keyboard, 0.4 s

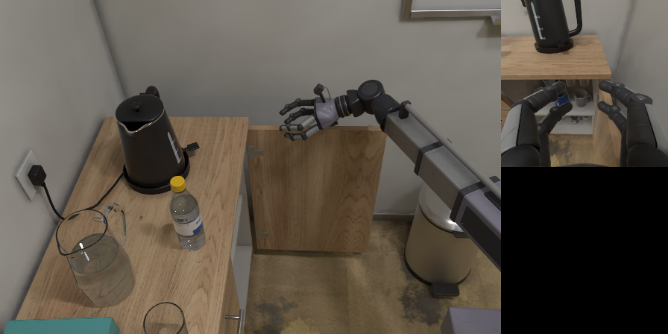R 38 923 1055, -93 36 5, 6 0 100, 49, tips 19 -36 147, 18 29 147, -18 29 147, -18 -28 146. Camera 1693, -5 72 69, 100 7 0

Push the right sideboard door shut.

> d51 f10 w81 e1 l3 x32 thumb 0 13 -3 index 0 -18 -6 middle 0 -18 -6 ring 0 18 -6
